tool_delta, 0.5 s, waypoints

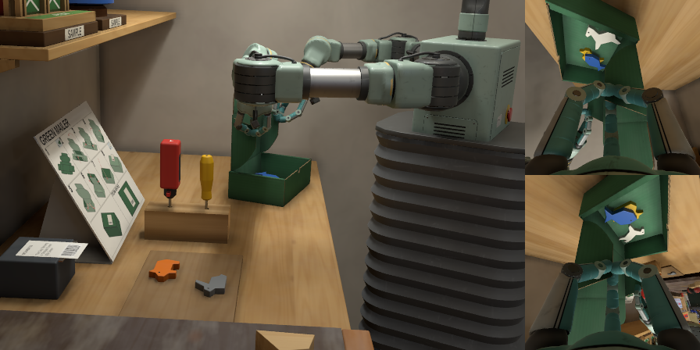R 69 384 1980, -44 83 -35, 24 -27 -93, 0, tips 0 -8 143, 3 3 141, -10 6 145. L -10 383 1795, -5 83 56, -85 26 -46, 2, tips 0 8 143, 7 1 141, -8 -8 146. Base. Camera 1438, 1 27 96, 100 -5 0

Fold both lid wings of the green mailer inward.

R512475473495500414506t500496500i504502500m498503500 L512526474505500585504t500503500i503499501m497498500 B500500500
